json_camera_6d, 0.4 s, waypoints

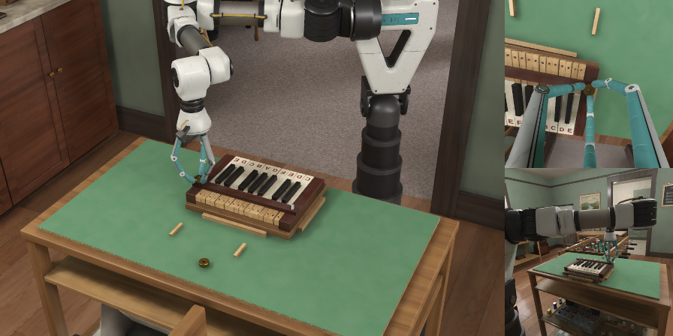R -137 24 1780, 3 84 55, -69 -38 62, 18, tips 0 -15 198, 15 4 198, -12 11 199. Base. Camera 1072, -3 -84 -54
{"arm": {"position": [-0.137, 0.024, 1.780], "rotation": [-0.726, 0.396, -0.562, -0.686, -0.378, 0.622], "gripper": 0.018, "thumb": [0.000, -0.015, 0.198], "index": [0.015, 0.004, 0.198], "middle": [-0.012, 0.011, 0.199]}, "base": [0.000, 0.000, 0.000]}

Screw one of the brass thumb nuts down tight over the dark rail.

{"arm": {"position": [-0.138, 0.024, 1.781], "rotation": [-0.692, 0.415, -0.591, -0.721, -0.358, 0.593], "gripper": 0.020, "thumb": [0.000, -0.016, 0.199], "index": [0.016, 0.004, 0.199], "middle": [-0.014, 0.011, 0.199]}, "base": [0.000, 0.000, 0.000]}
